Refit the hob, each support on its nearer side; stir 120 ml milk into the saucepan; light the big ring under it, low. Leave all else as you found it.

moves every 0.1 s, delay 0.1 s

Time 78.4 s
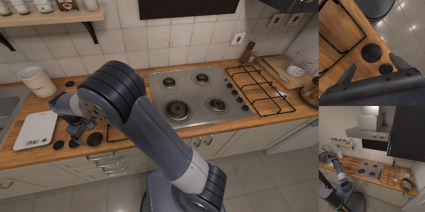C551 R417651328500600499480500402100e479546297 E490552

hold
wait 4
R501508500
R501517500
R501520500
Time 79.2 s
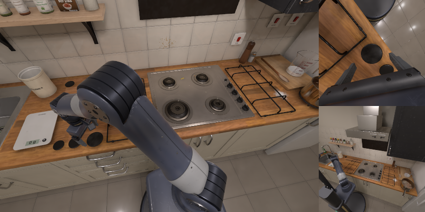C551 R417655328501600499480500402100e478547298 E490552

R501518500
R501516500
R501514500
R501512500
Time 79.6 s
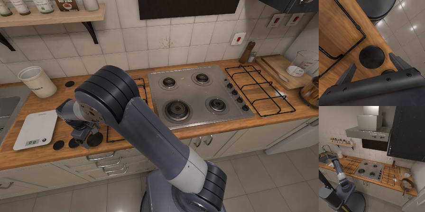C551 R417662329501600499480500402100e475550300 E490552

R501510499
R501506499
R501502500
R501500500
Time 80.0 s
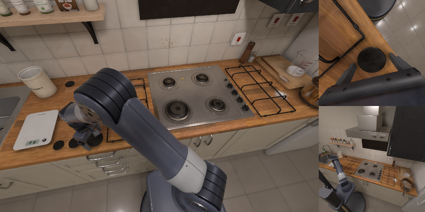C551 R417665328501600499480500402100e474552300 E490552

R501499500500500500470
hold
hold
hold
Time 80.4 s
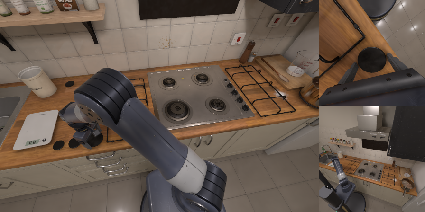C551 R417665329501600499480500402081e474552300 E490552

hold
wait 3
R501489499
R502478500501501501500
R505469505501505501500
